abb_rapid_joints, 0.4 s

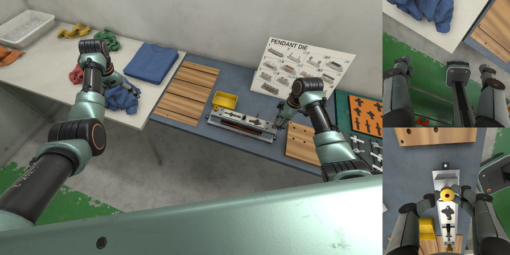R joints 13 35 81 34 -96 -157, 477 -466 134, 0 0 -100, -88 48 0, 18, tips 0 -18 145, 12 17 146, -12 17 147. L joints 51 0 48 0 -99 90, 657 237 219, 0 0 -100, 0 -100 0, 126, tips 0 75 145, 12 -74 147, -12 -74 147. Torso joints 863. Base. Camera 121 -10 807, 50 -7 -87, -14 -99 0
T_ROB_R: MoveAbsJ [13.3,34.9,81.0,34.2,-95.6,-156.6], vmax, fine, tool0;
T_ROB_R: g_MoveTo 18.1;
T_ROB_R: Set_thumb [0.0,-18.2,144.7];
T_ROB_R: Set_index [11.5,16.7,146.1];
T_ROB_R: Set_middle [-11.5,17.3,146.5];
T_ROB_L: MoveAbsJ [51.0,0.0,48.4,0.0,-99.3,90.0], vmax, fine, tool0;
T_ROB_L: g_MoveTo 126.1;
T_ROB_L: Set_thumb [0.0,75.1,145.4];
T_ROB_L: Set_index [11.5,-74.1,146.5];
T_ROB_L: Set_middle [-11.5,-74.1,146.5];
Set_torso [862.5];
Set_base [0.0,0.0,0.0];

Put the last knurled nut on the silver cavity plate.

T_ROB_R: MoveAbsJ [13.4,34.6,80.0,33.9,-94.8,-157.1], vmax, fine, tool0;
T_ROB_R: g_MoveTo 3.3;
T_ROB_R: Set_thumb [0.0,-7.2,140.5];
T_ROB_R: Set_index [11.5,8.4,143.1];
T_ROB_R: Set_middle [-11.5,6.8,143.0];
